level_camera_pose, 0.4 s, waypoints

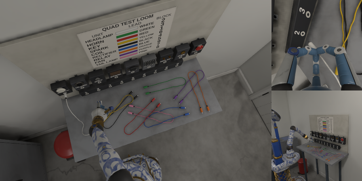R -221 1132 277, -8 72 69, 9 70 -71, 0, tips 0 -6 133, 8 2 134, -8 2 134. Base. Camera 1225, 0 95 32, 100 0 0
R445783319492572569509570429000t500500500i500500500m500500500 B500500500

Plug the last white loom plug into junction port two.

R444790331479568571520574435018t500517485i474488474m526488474
